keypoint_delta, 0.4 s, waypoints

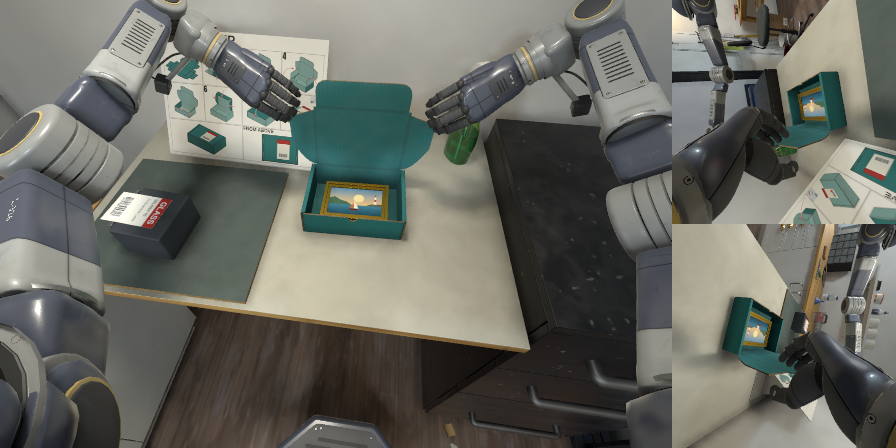R 212 356 536, -42 70 58, -71 14 -69, 40, tips 15 20 124, 21 75 125, 4 75 125, -13 75 122, -27 76 109. L -112 357 576, 52 71 47, -59 -9 80, 40, tips 15 -20 124, 21 -74 125, 4 -74 125, -13 -75 122, -28 -77 109. Base. Head 8 52. Camera 1474, 0 79 61, 100 0 0

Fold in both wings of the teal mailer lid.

R500500499504499504497501498t500500500m500501501r500500500l500500500 L502500507500498503500502493t500501500i500501500m500501500r500500500l500500500 B500500500 E500500
